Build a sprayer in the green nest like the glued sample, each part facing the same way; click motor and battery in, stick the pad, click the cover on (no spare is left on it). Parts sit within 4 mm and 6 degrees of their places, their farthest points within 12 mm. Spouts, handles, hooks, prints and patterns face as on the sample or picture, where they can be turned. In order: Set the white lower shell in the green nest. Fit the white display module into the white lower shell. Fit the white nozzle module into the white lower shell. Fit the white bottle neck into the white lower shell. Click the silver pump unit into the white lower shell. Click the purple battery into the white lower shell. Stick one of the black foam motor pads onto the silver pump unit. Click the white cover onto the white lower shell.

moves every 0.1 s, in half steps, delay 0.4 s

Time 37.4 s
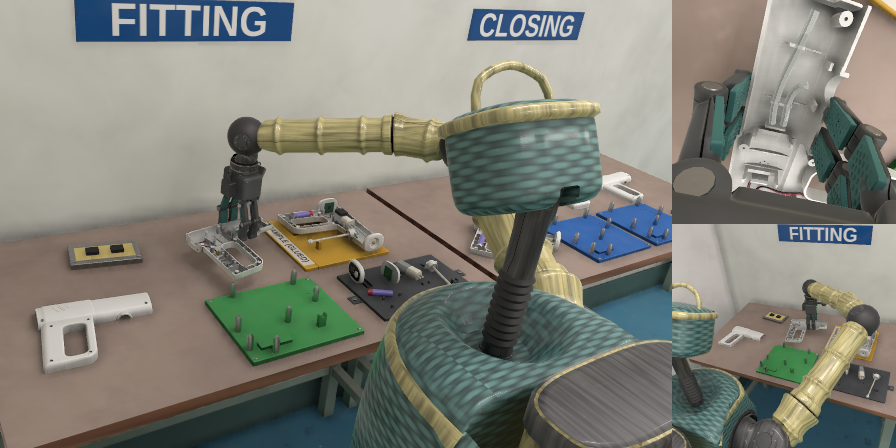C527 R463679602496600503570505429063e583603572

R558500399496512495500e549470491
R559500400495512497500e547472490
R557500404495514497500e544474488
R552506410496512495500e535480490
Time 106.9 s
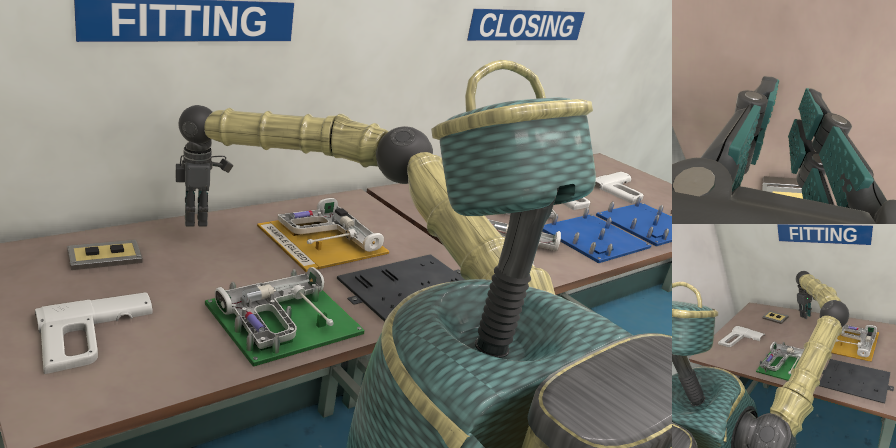C527 R421683602500600500529500404022e536614567

R503498503
R507496504
hold
hold
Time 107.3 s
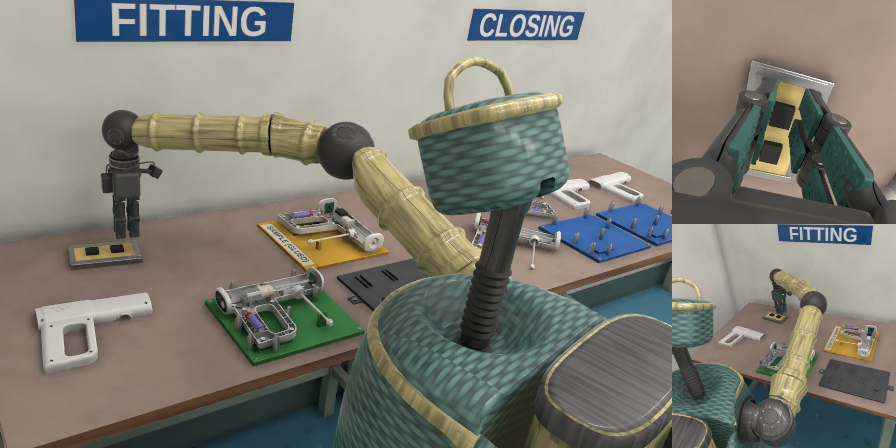C527 R395683585501600500541500409022e514614564

hold
hold
hold
hold
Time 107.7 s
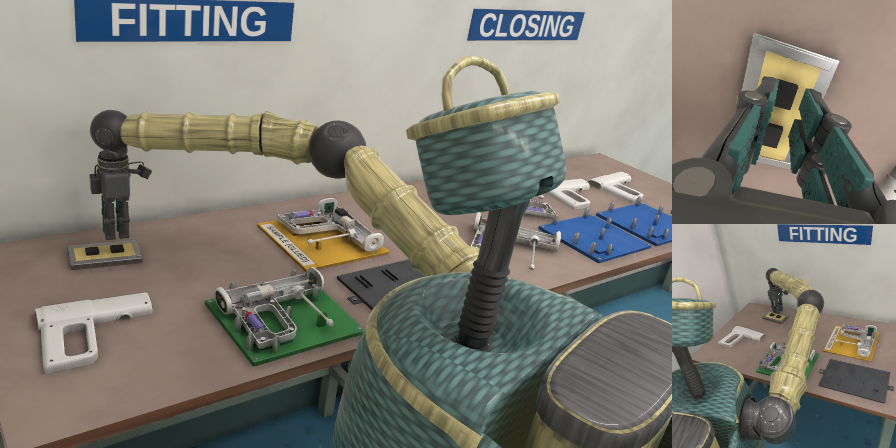C527 R396683585500600500541500409022e514614565

hold
R500500500500500500515
hold
hold
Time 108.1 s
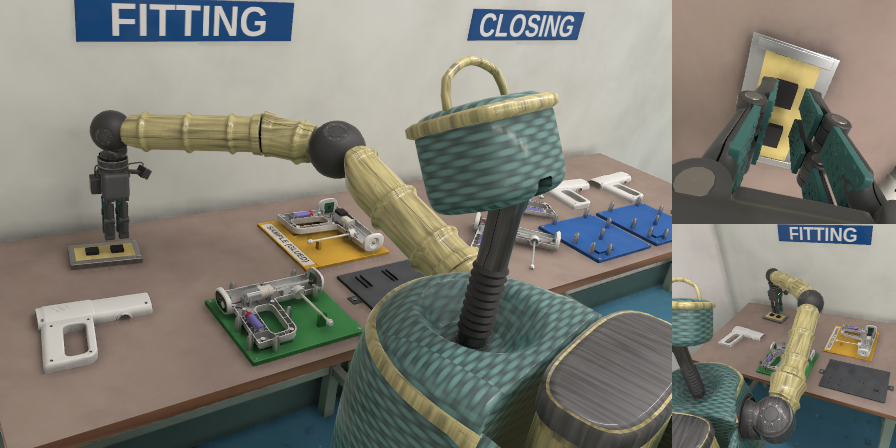C527 R396683585501600500541500409022e514614565

hold
hold
hold
R500514500
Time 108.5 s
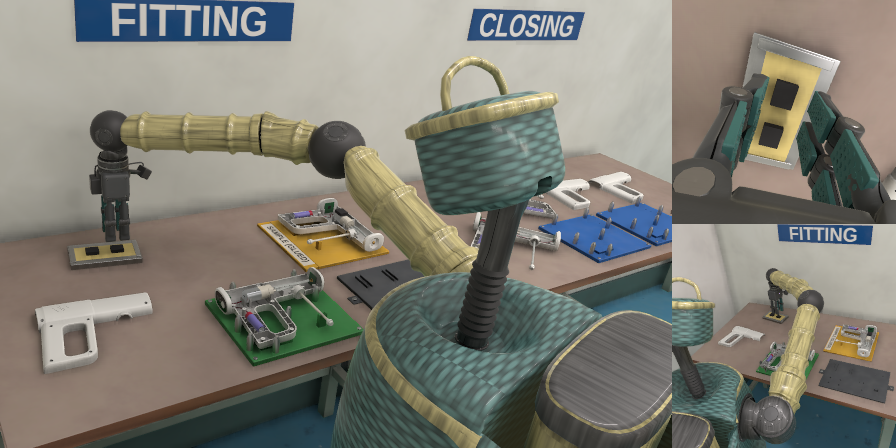C527 R396683585501600500541500409037e514614565

R500528500500498500500
R500536500
R500532500
R501526499
R501522499
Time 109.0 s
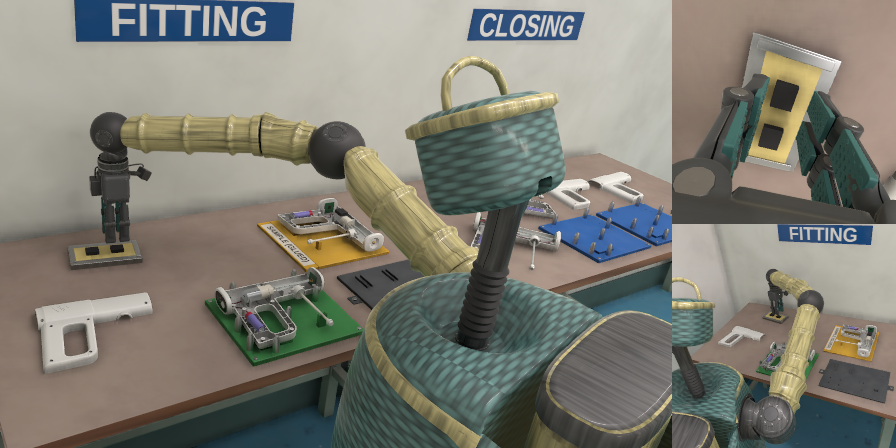C527 R396686585500600500542500409037e514615565

hold
hold
hold
hold
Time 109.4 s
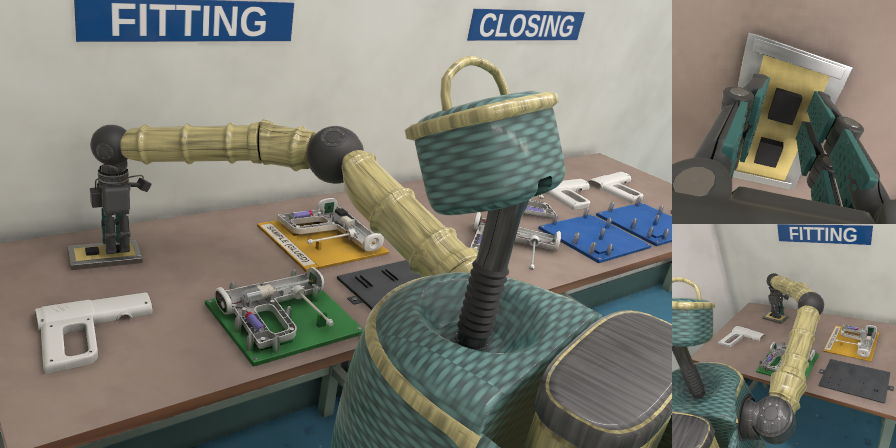C527 R396692585501600500542500409037e513617566

R500500500500500500480
hold
hold
hold
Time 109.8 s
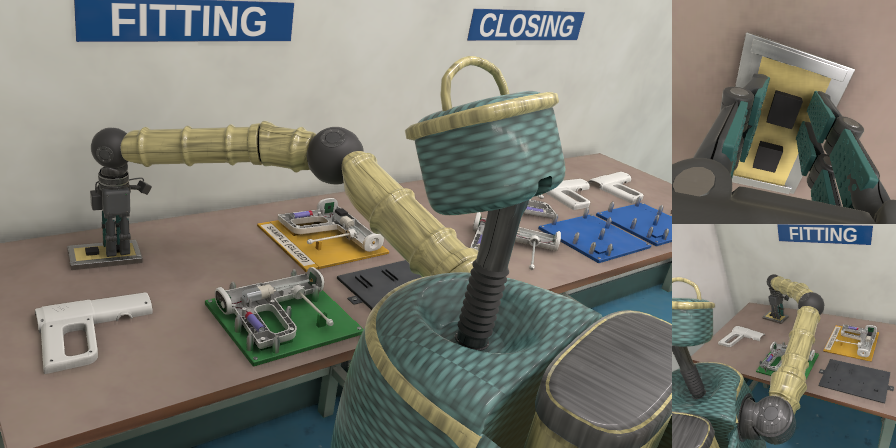C527 R396692585500600500542500409037e513617566

hold
hold
R500480500
R501458499e506488500
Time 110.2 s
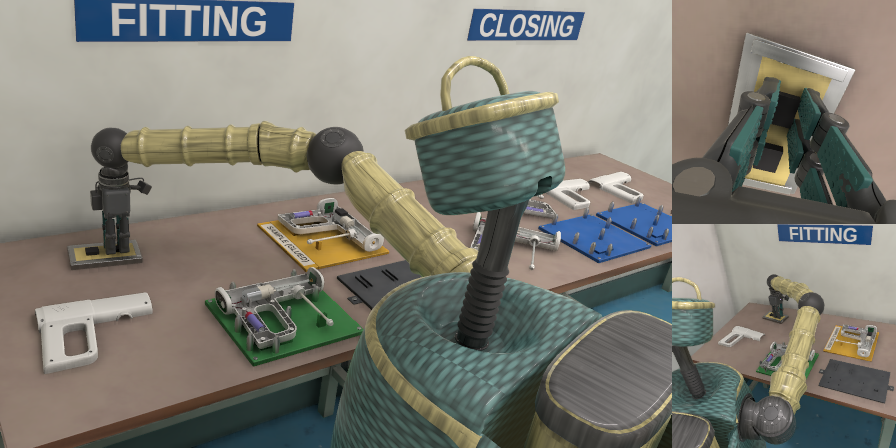C527 R396692585500600500542500409019e513617566

R510436493
R524432487500498500500
R548448477
R573474465500496500500
R588490460499496501500e591462541
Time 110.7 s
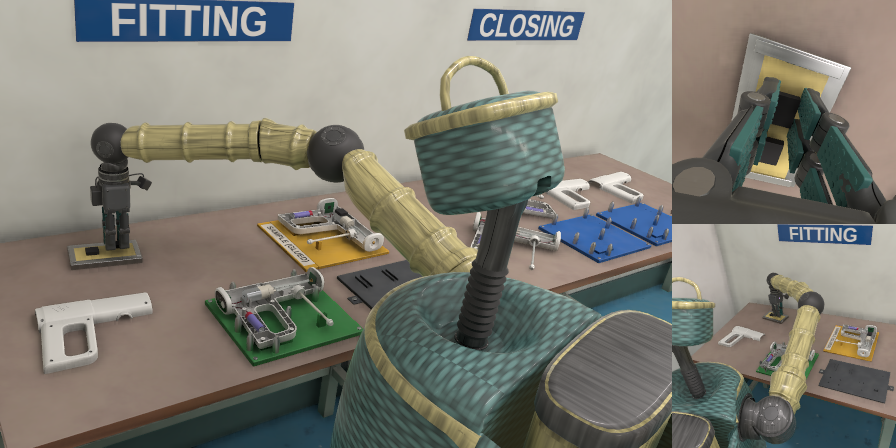C527 R396687585500600500542500409019e515614566

R593496456499496501500e594470541
R594500455499494499500e590472534
R594500455499494499500e585472527
R594502455499496499500e584478523
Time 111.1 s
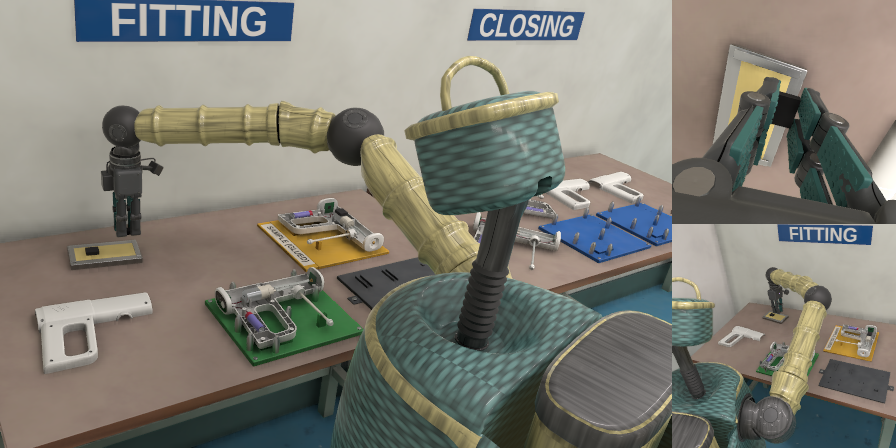C527 R410677578500600501544501410019e530604571

R594502455499496499500e584480520
R594500455499496499500e579484519
R595498453499494499500e581486517
R595500453499494499500e579488513
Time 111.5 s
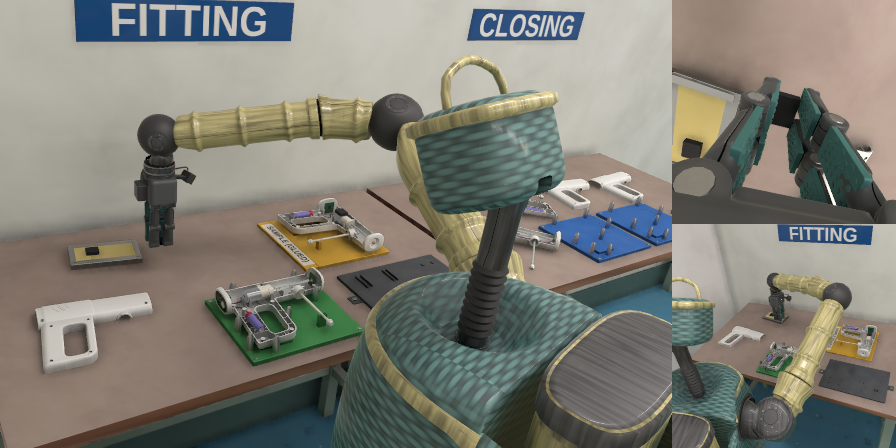C527 R428677570499600501547501412019e550598578

R594502455499496499500e577490510
R593500453499496499500e577494510
R593500453499496499500e576496507
R587504459499496499500e569500506
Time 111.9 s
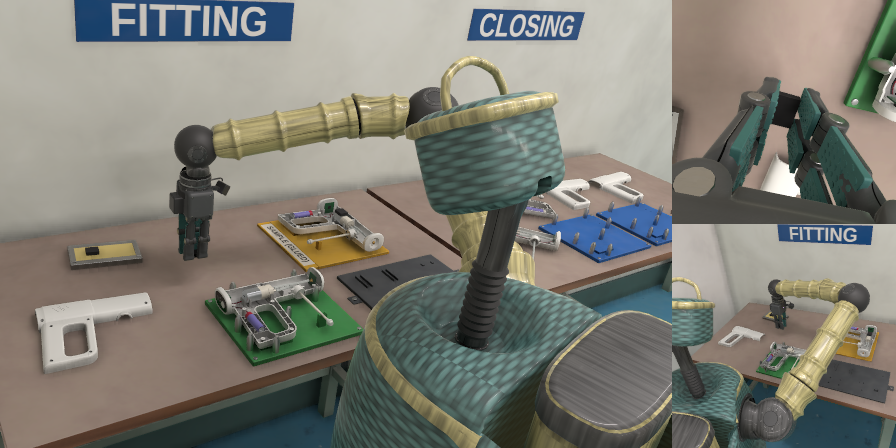C527 R449677560499600501551501414019e567594581

R572508466499496499500e557502505
R548514477e534506505
R522518488499498499500
R507514496
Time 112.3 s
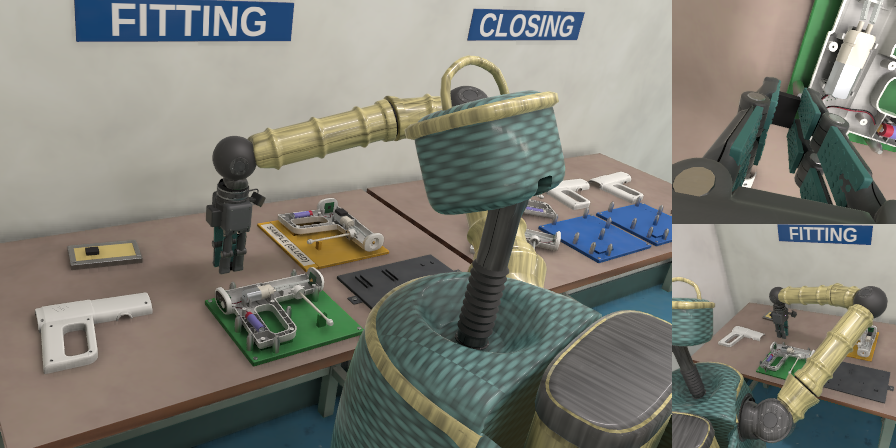C527 R468677550499600501553501415019e584593583

hold
R499498499
hold
hold
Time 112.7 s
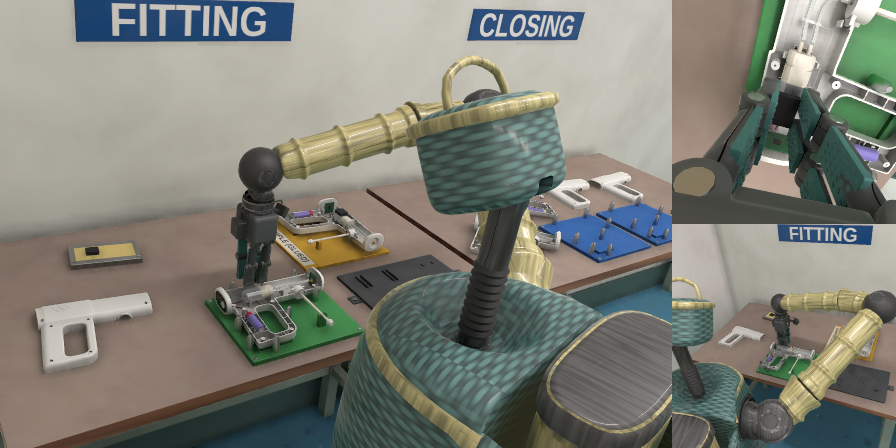C527 R477681546499600500555501416019e589594584

hold
R500502497
R500504494500500497500
R501508493
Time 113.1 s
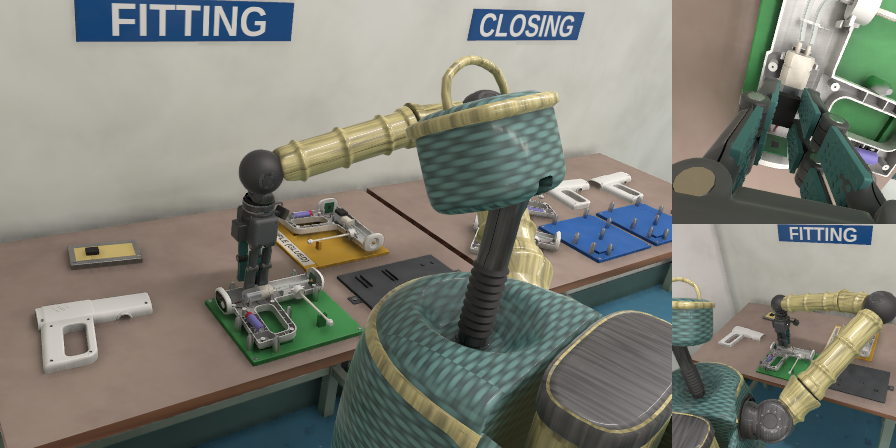C527 R477681546499600500555500416019e589594584

R500510494
R500510497
R500510500
R500512500
R500512500
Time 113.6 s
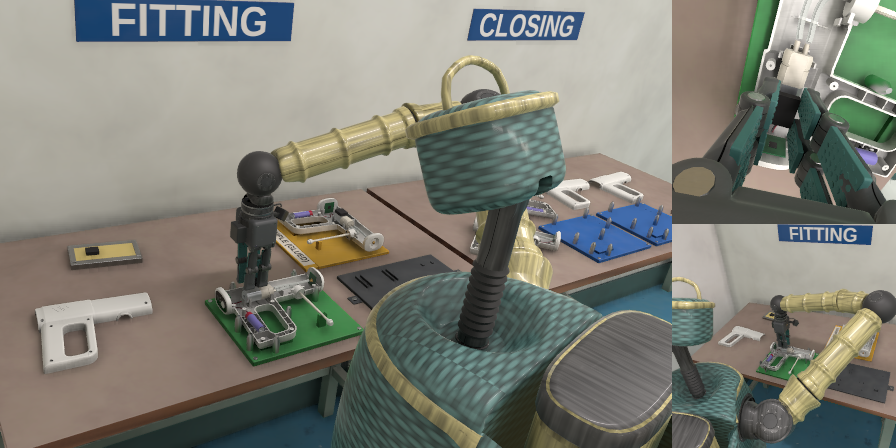C527 R477682545500600500555500416019e588594584

R500512500
R500512497
R500500500
hold
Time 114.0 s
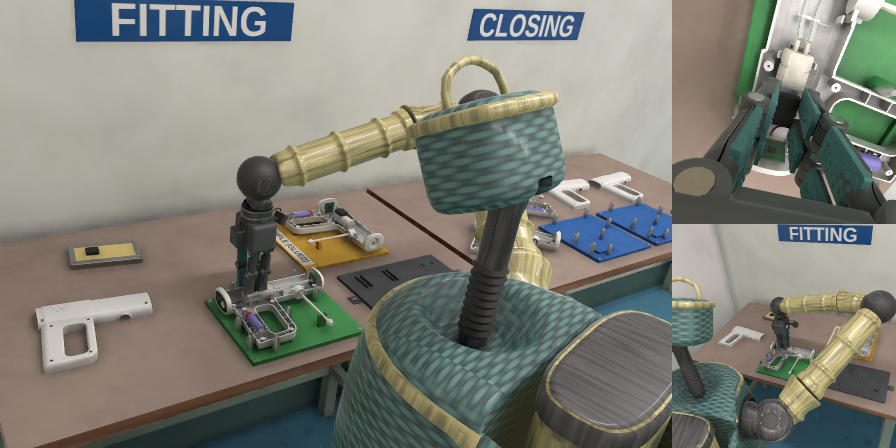C527 R477684545500600500555500416019e587595584

hold
R500498497
hold
hold
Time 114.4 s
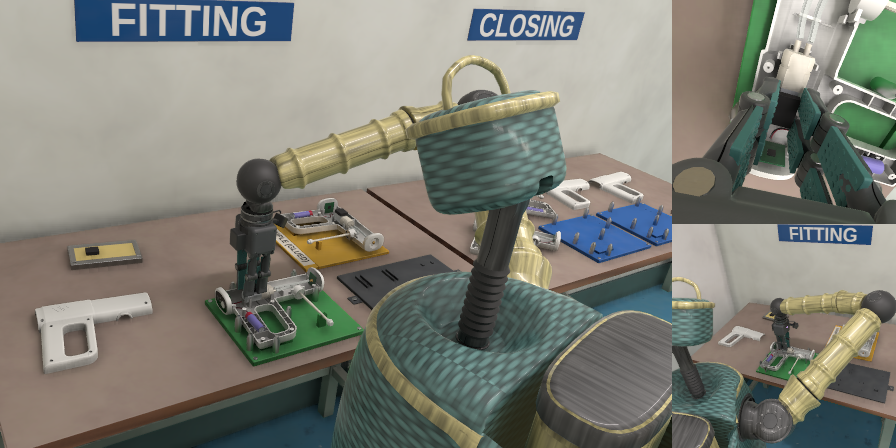C527 R477685545500600500555500416019e587594584

R500500500500500500511
hold
hold
hold
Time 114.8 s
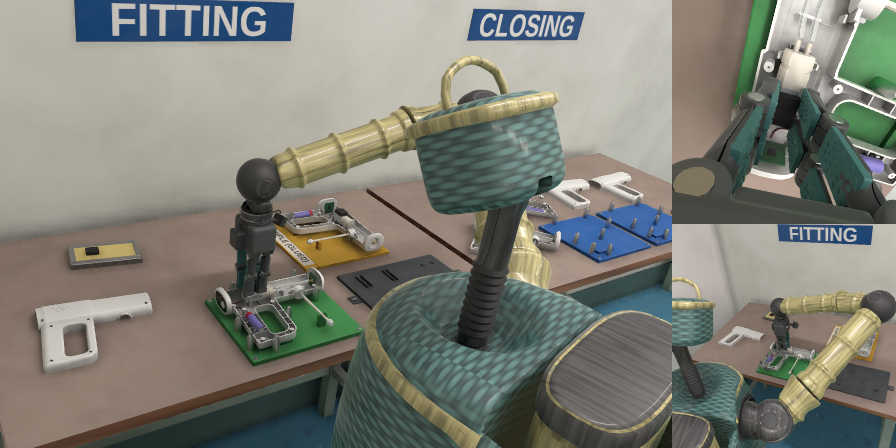C527 R477685545500600500555500416019e587594584

hold
hold
R499490499
R500482497
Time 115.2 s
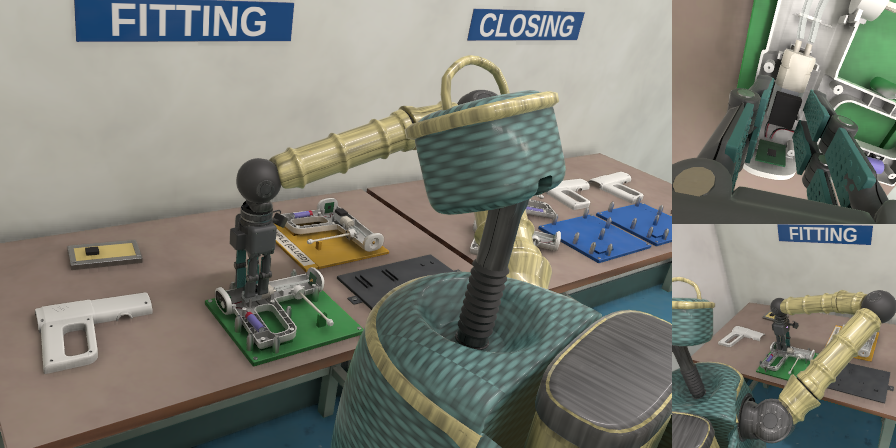C527 R477685545500600500555500416030e587594584

R501486499
hold
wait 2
R499498499500500500478
R497498497
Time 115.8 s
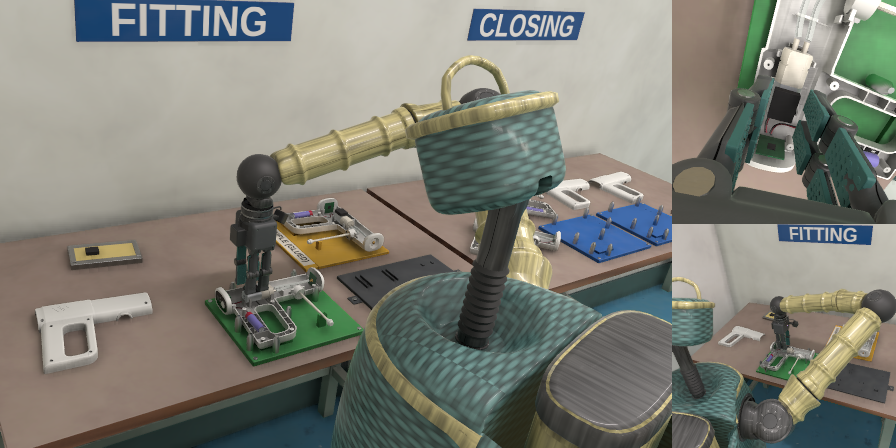C527 R477682545500600500555500416030e587593583

hold
hold
R501504499
R500508500
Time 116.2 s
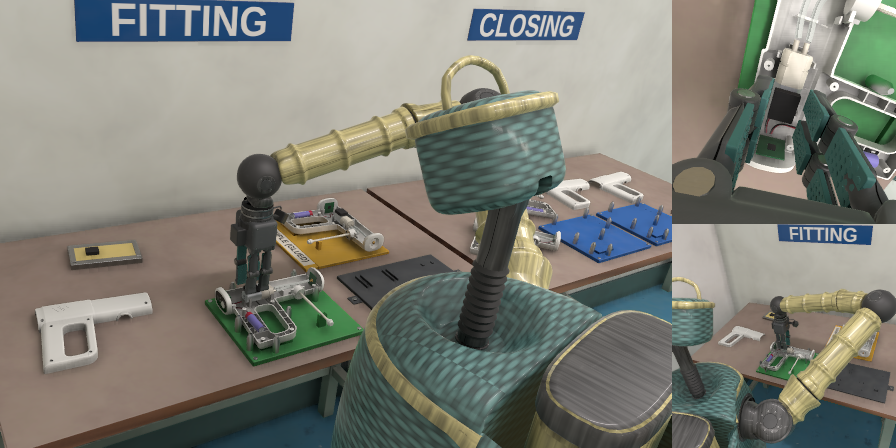C527 R477682545500600500555500416016e587593583

R500510500
R500510500
R500512500
R500516500
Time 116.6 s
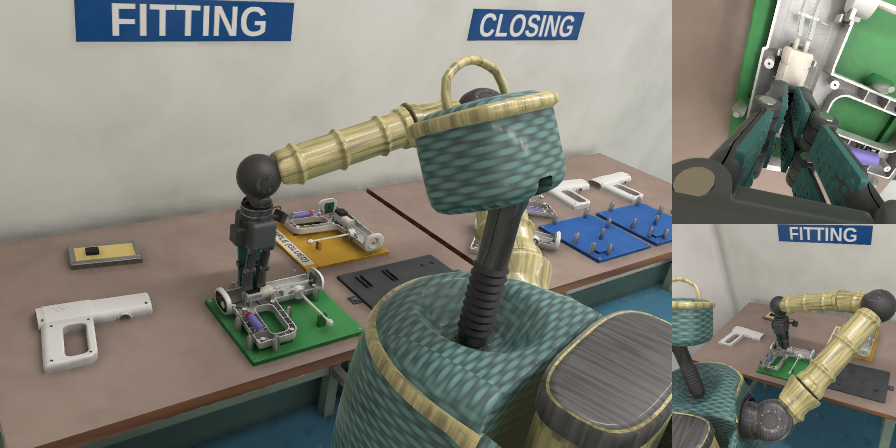C527 R477683545500600500555500416007e587593583

hold
hold
R500510500
R500506500
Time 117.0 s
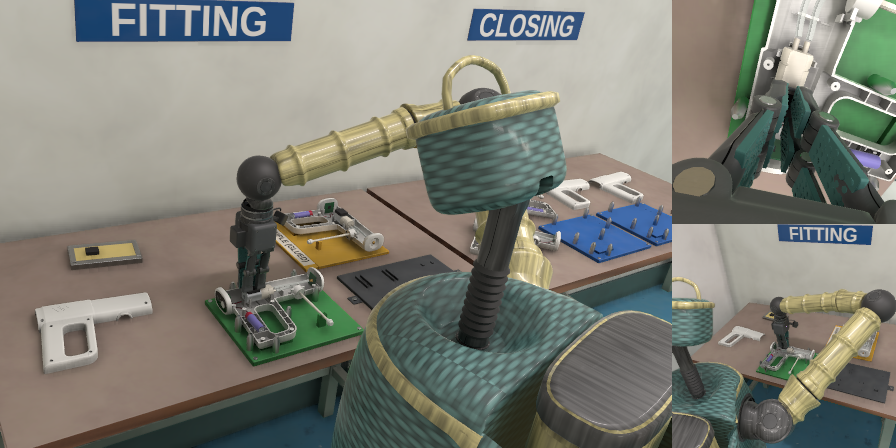C527 R477683545500600500555500416007e587593583

R500498500
R500494500e503504503
R500492500
hold
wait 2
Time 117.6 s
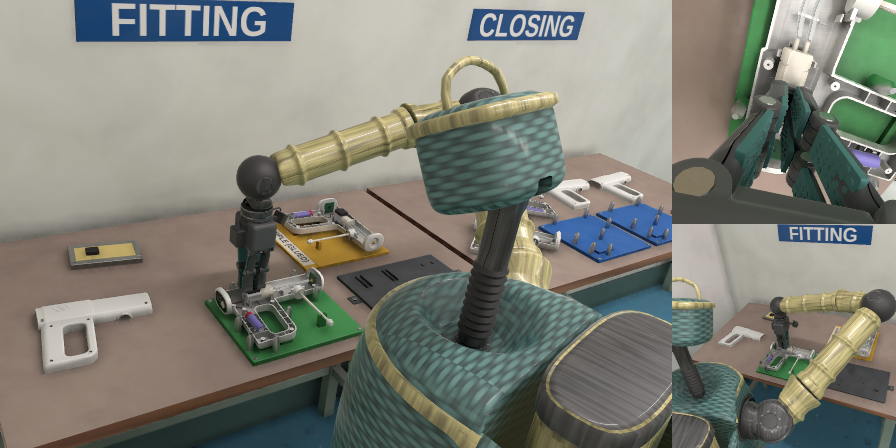C527 R477683545500600500555500416007e587593583

R494486497500500500540
R486476495501500499540
R459476488503502497540
R429486481504504496540e421480481
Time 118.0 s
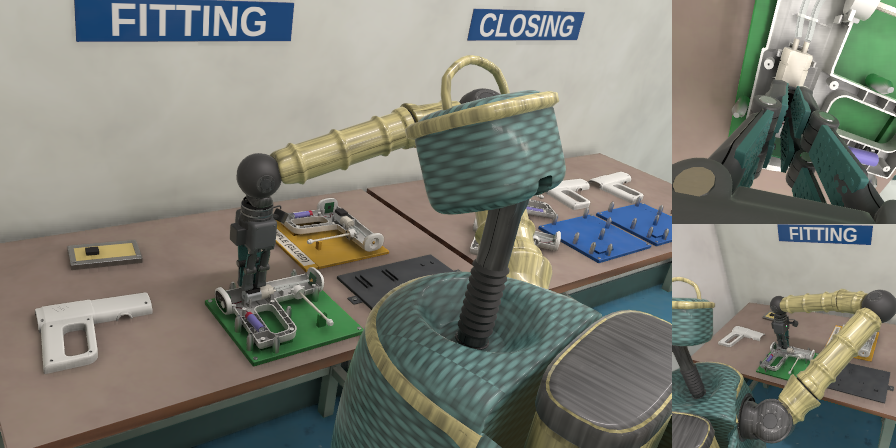C527 R477682545500600500555500416007e587594583

R409494479503506494539e396484478
R401496476503506494500e386484471
R399498475506506494500e384488465
R398498473506506494500e388494461
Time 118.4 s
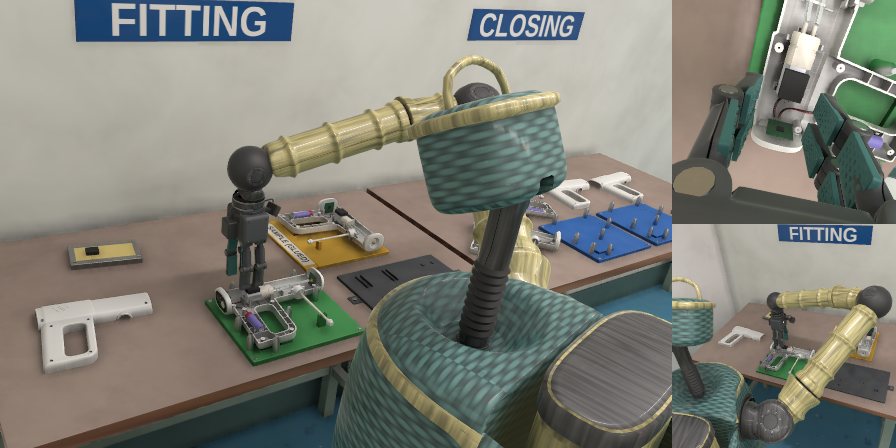C527 R466678542503600502553500415069e578589580

R398498473504504496500e392498459
R398498476504504496500e395502456
R399500475504506496500e396506452
R399500475504506496500e397512448
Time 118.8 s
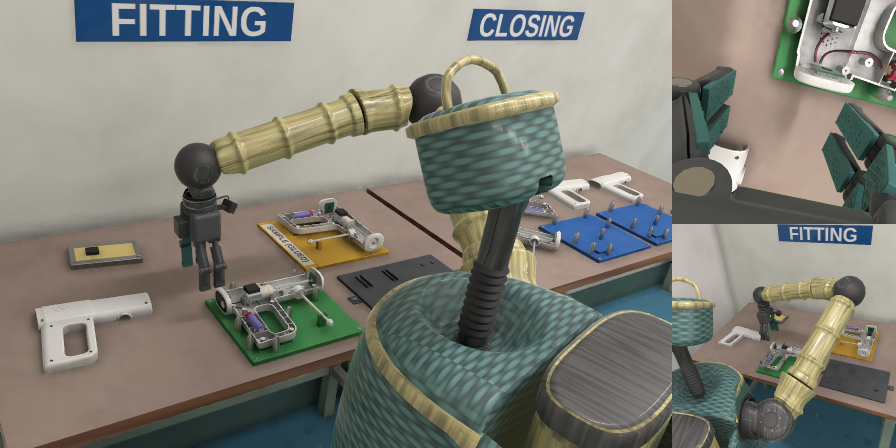C527 R444677537508600504549500413087e553587573

R398498476504506496500e400516445
R401498476506506494500e401520441
R408502477504504496500e410524443
R425510480503504497500e427524452
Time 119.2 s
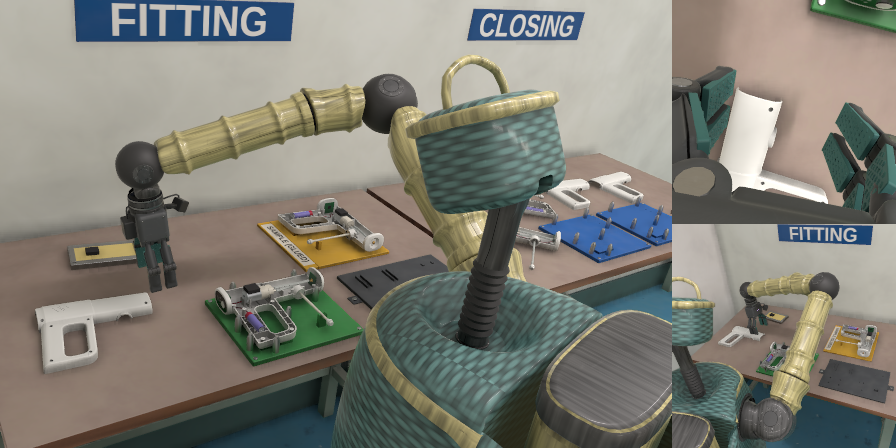C527 R425677532512599506546500411087e530589563

R455516489e454518470
R479522496503502500500e477516489
R496516501
hold
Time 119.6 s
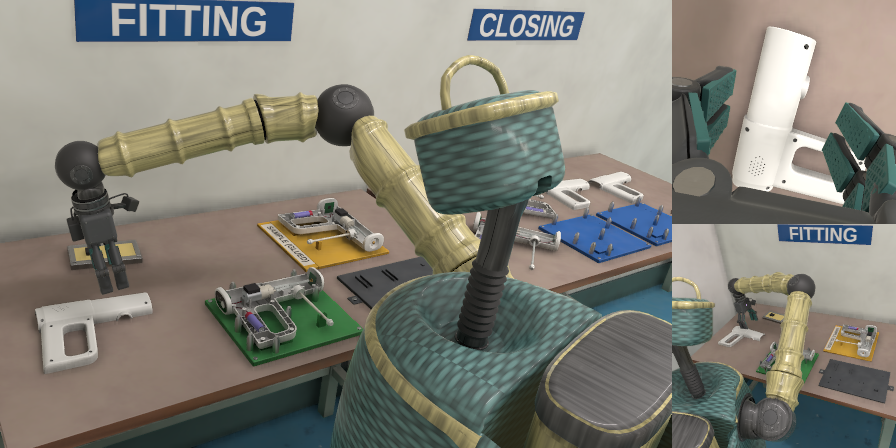C527 R406678527517598508543500410087e511594551

hold
hold
hold
R503514500
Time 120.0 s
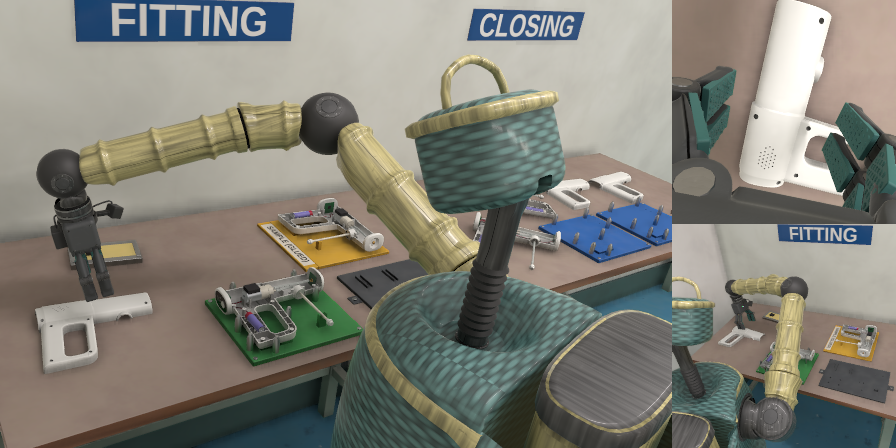C527 R403681527517598509542501409087e507596549

R506530500500498500500
R510544501
R511548503
R510544501e500520511
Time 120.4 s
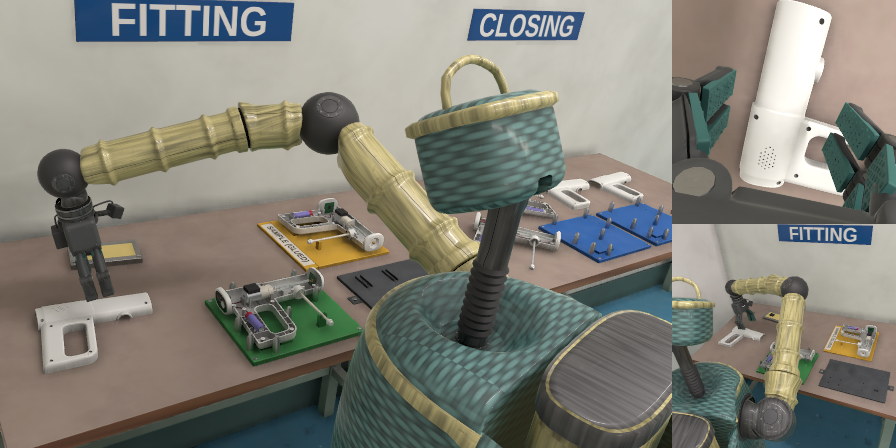C527 R403683527517598509542501409087e508596550

R507534501e500520511
R504526501
R504518501
R503512500
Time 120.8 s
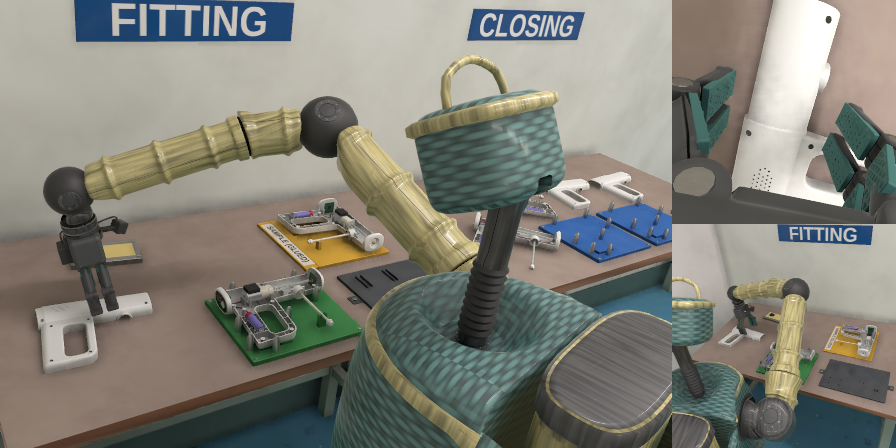C527 R405691527517598509543501410087e507599552

hold
hold
hold
R500498500500500500473
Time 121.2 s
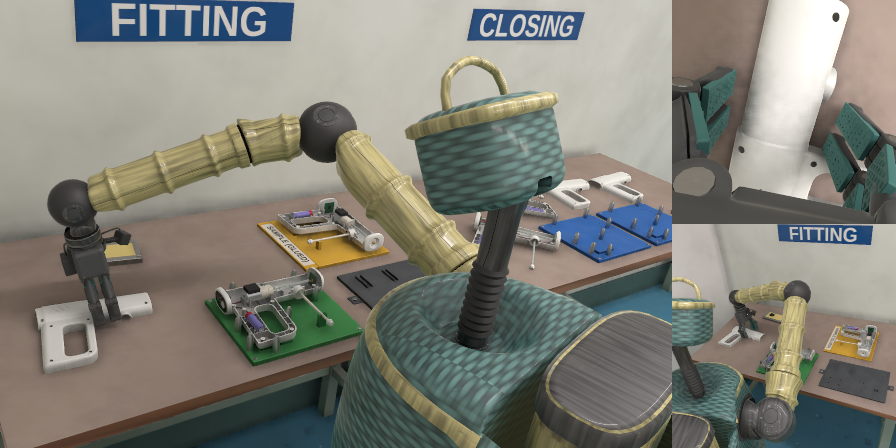C527 R406696528517598509543501410087e507601553

hold
hold
hold
hold
hold
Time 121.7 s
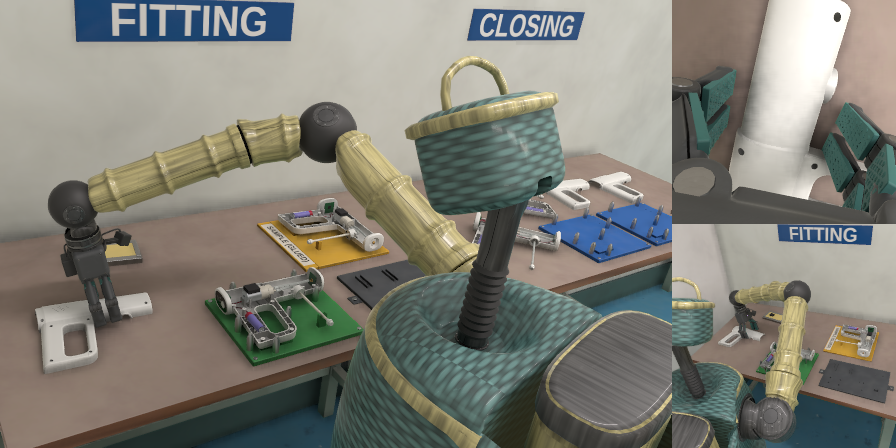C527 R406696528517598509543501410074e507601553

R500480500500500500494
R501456499
R504428499e517468497
R511416503e525464502
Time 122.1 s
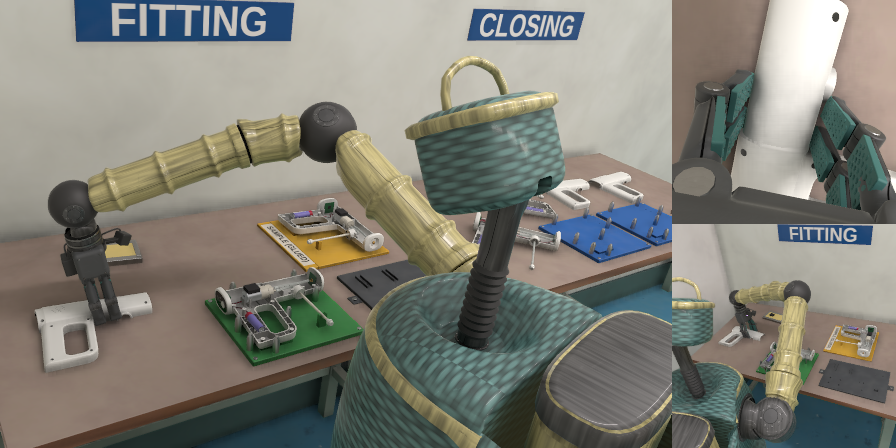C527 R406695528517598509543501410061e507601553

R534432511500498500500e543462513
R563456519e561464529
R585478524500498500496e577470541
R595490528500496500509e586474547
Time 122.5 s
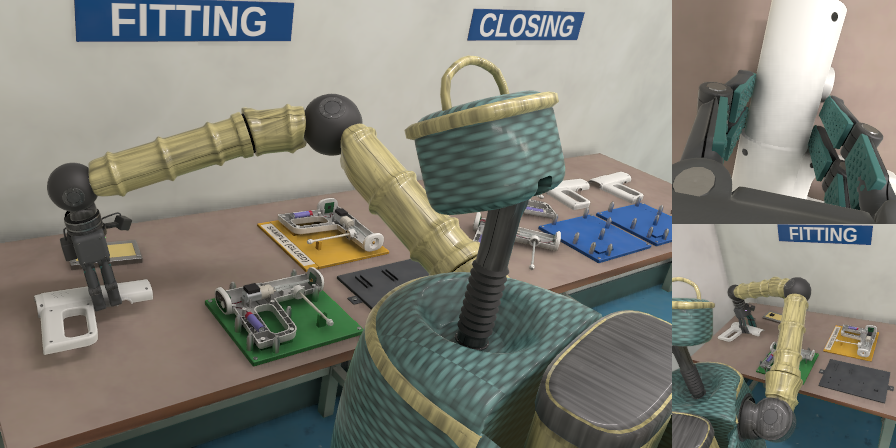C527 R407682528517598509543501410059e511595552

R602500530499496499500e590480548
R602500530e591482544
R602500530499498499500e593486542
R602500530499496499500e594490538
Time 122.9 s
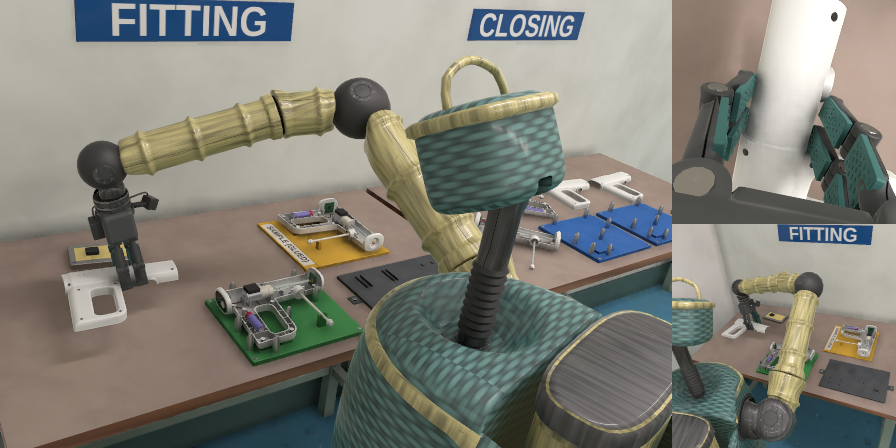C527 R426676534516598510545502411058e527588560

R602500530499496499500e597492535
R602500530499496499500e597496532
R599498530e598498531
R602500530501498499500e601504528
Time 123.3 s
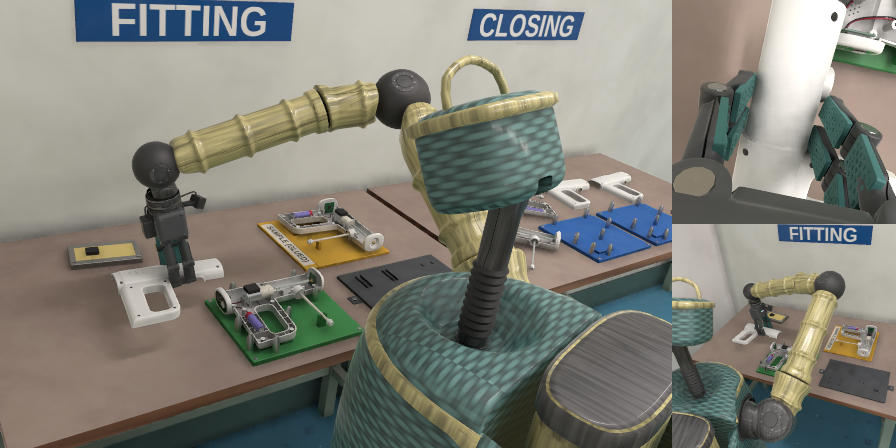C527 R446676540515598510547501412058e547585569

R602500530501496499500e604508525
R599500530499496499500e605510521
R591500527499498499500e598512517
R581504523500498497500e586516514
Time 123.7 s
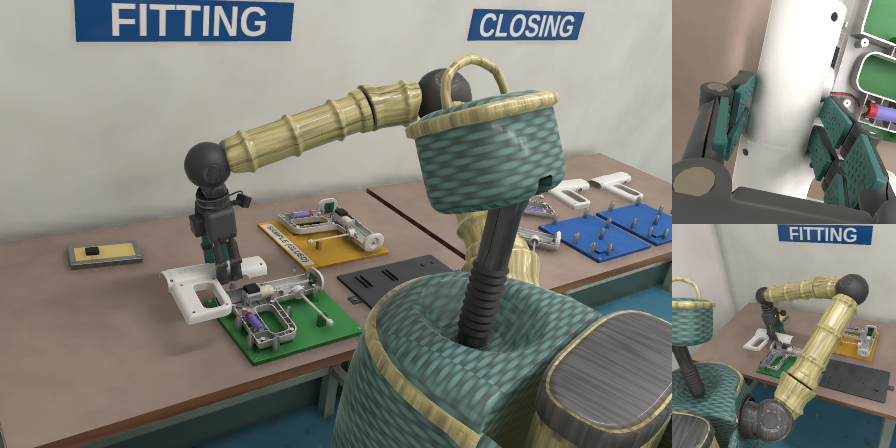C527 R468676546515598510549501413058e569584576

R554508516
R528514508
R509510503
R500502500500498500500
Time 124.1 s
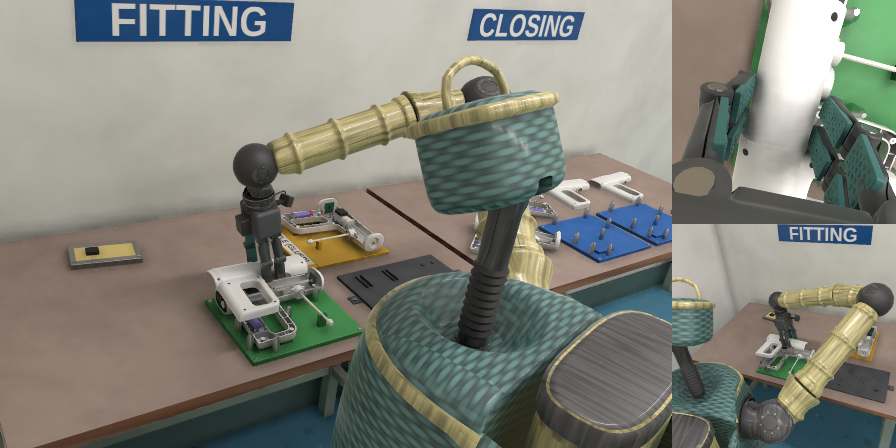C527 R489677552515598510551501414058e590587580

hold
hold
hold
R500504500501502499500
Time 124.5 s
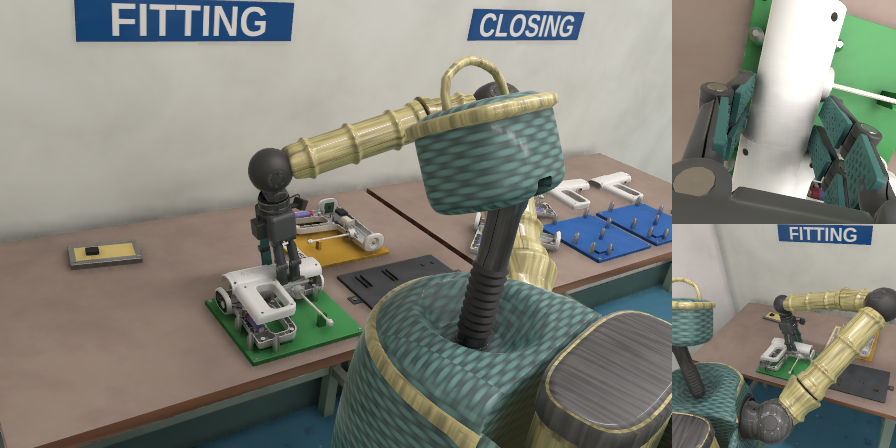C527 R491678553515598510552501415058e593588581

R501508501503504497500
R500510500
R500510500
R501512499
R501512499
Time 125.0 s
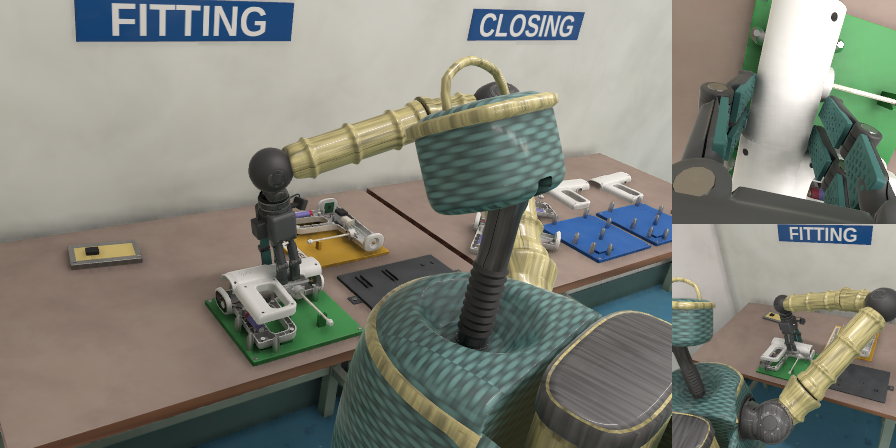C527 R491679554516598511551501414058e593588580

R499512499500500500506
R499510499
R500510500
R500510500
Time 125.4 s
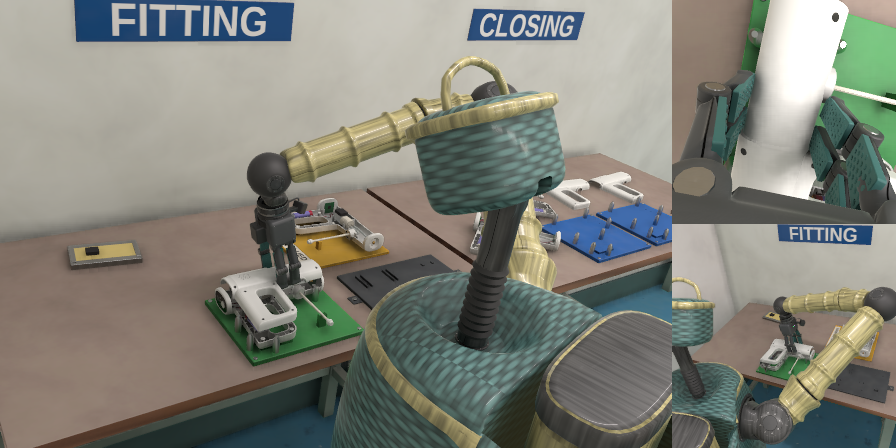C527 R491682553517598511551501414061e592589581

R500510500
R499510499
R499508499
hold
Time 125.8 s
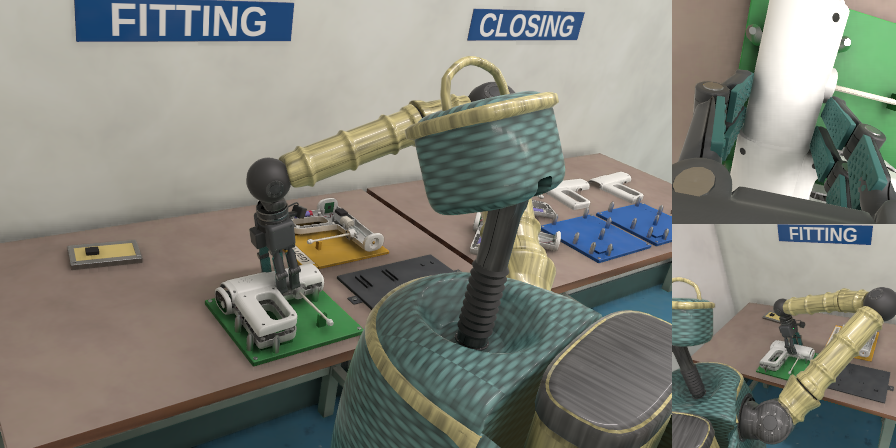C527 R491684554517598511551501414062e591589581

hold
R500500500500500500500
hold
hold
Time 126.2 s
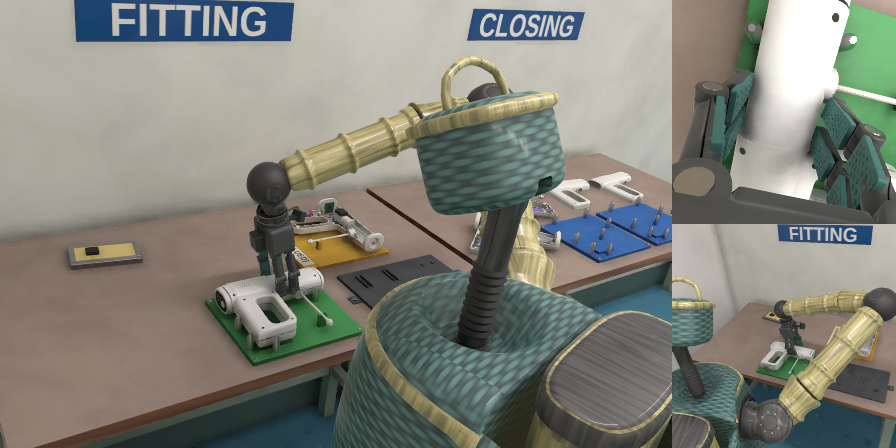C527 R491686553516598511551502414063e591590581

hold
R499500499500500500513
hold
hold
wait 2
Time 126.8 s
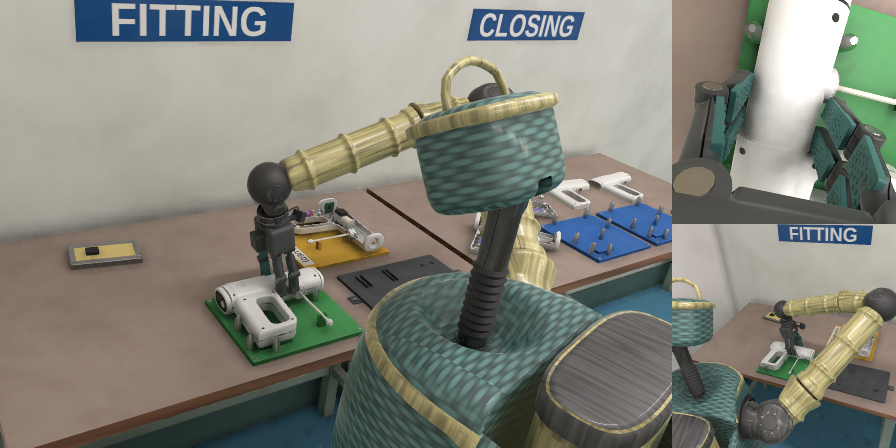C527 R491686554516598511551502414063e591589581

hold
R501486499499500499500
R501474499
R501470499
R500474500
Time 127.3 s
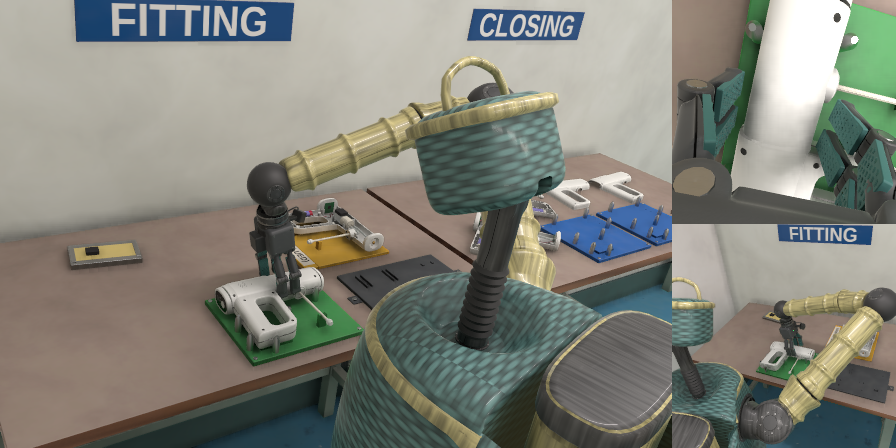C527 R491686553516598511551502414076e591590581

R500484500
hold
hold
hold
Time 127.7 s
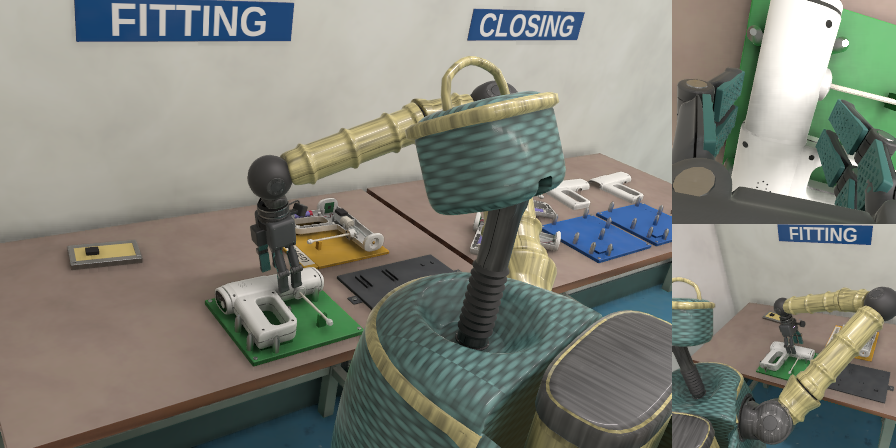C527 R491680553516598511551501414076e593587580

R484500490497500506460
R470500482493500513460e497514509
R457500475488500519460e499522513
R453502474485498521460e500526514
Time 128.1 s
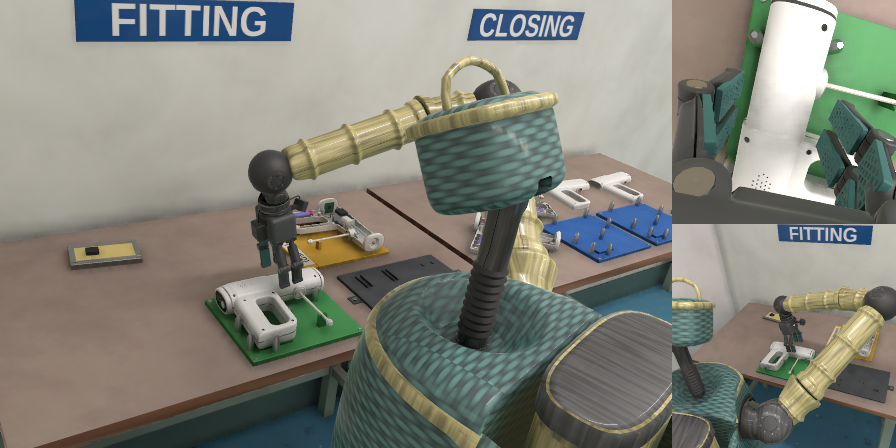C527 R491679553516598511551501414076e593587580

R463506478489498517476
R479508485493500510500
R491512492496500504500
R497514497
